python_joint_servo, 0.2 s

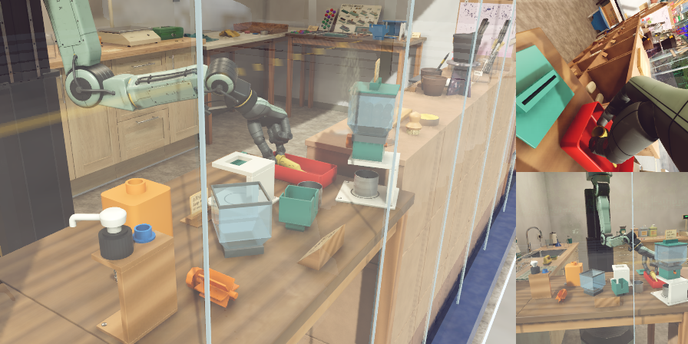R joints -11 3 99 27 -68 -78, 580 177 44, 41 -9 -91, 22 98 0, 10, tips 20 36 148, 21 75 150, 8 54 76, -13 52 68. Torso joints 821. Camera 1003 -984 490, -35 86 -37, 92 38 1
arm.servo_j([-0.186, 0.059, 1.735, 0.468, -1.185, -1.353])
arm.gripper.move(0.010)
arm.move_thumb(0.020, 0.036, 0.148)
arm.move_index(0.021, 0.075, 0.150)
arm.move_middle(0.008, 0.054, 0.076)
arm.move_ring(-0.013, 0.052, 0.068)
torso.move(0.821)

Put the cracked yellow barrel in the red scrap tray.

arm.servo_j([-0.186, 0.051, 1.726, 0.473, -1.170, -1.363])
arm.gripper.move(0.000)
arm.move_thumb(0.021, 0.043, 0.147)
arm.move_index(0.022, 0.068, 0.148)
arm.move_middle(0.008, 0.054, 0.077)
